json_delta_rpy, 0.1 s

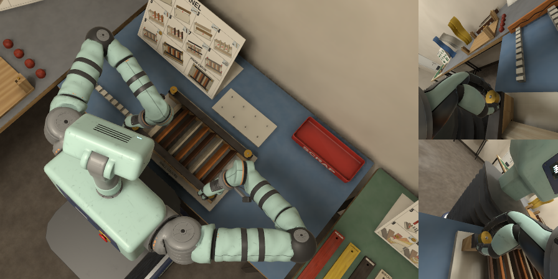R 258 -182 907, 0 0 -100, -82 57 0, 20, tips 13 22 104, 20 55 105, 5 55 104. L 256 180 907, -1 0 -100, 68 -74 0, 19, tips 13 -24 104, 20 -57 105, 5 -54 104. Base. Camera 6 -306 2305, 27 18 -95, 67 -74 5

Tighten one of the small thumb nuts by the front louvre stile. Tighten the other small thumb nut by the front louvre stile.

{"right": {"rotation": {"roll": -0.1, "pitch": 0.1, "yaw": -11.5}, "grip": 0.07, "thumb": {"thumb_x": -0.5, "thumb_y": -3.1, "thumb_z": 0.8}, "index": {"index_x": 0.0, "index_y": 0.9, "index_z": 1.0}}, "left": {"position": {"x": 0.4, "y": 0.6, "z": 0.6}, "rotation": {"roll": 0.1, "pitch": -0.3, "yaw": -11.2}, "grip": 0.05, "thumb": {"thumb_x": -1.0, "thumb_y": 4.2, "thumb_z": 1.0}, "index": {"index_x": 1.1, "index_y": -1.6, "index_z": 0.3}, "middle": {"middle_x": 0.0, "middle_y": -1.3, "middle_z": -0.1}}}
